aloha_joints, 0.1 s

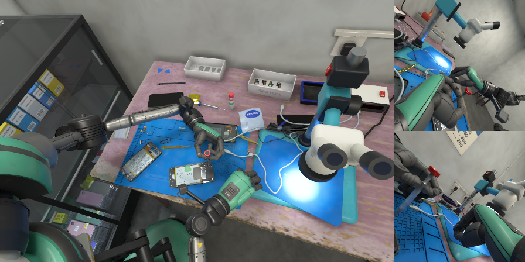R joints 28 13 -63 97 -42 -54 68, 514 85 49, 61 10 -79, 76 24 61, 0, tips 13 40 124, 21 49 125, 4 50 125, -12 51 122, -28 53 109. L joints 28 43 -30 68 133 -82 -19, 433 182 83, -58 -80 -16, -81 59 1, 0, tips 19 -37 106, 19 -54 107, 6 -46 62, -10 -43 56, -22 -42 51. Torso joints 246. Camera 362 -77 694, 13 52 -84, 88 -45 -15
[0.490, 0.742, -0.520, 1.192, 2.319, -1.425, -0.328, 0.00, 0.019, -0.037, 0.106, 0.019, -0.054, 0.107, 0.006, -0.046, 0.062, -0.010, -0.043, 0.056, -0.022, -0.042, 0.051, 0.495, 0.233, -1.106, 1.697, -0.730, -0.935, 1.181, 0.00, 0.013, 0.040, 0.124, 0.021, 0.049, 0.125, 0.004, 0.050, 0.125, -0.012, 0.051, 0.122, -0.028, 0.053, 0.109, 0.246]

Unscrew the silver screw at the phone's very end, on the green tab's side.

[0.366, 0.784, -0.453, 1.307, 2.352, -1.274, -0.318, 0.01, 0.021, -0.052, 0.098, 0.022, -0.039, 0.097, 0.006, -0.045, 0.063, -0.011, -0.043, 0.056, -0.022, -0.042, 0.051, 0.496, 0.232, -1.105, 1.695, -0.730, -0.935, 1.181, 0.00, 0.015, 0.042, 0.123, 0.022, 0.051, 0.125, 0.004, 0.050, 0.125, -0.012, 0.051, 0.122, -0.028, 0.053, 0.109, 0.246]
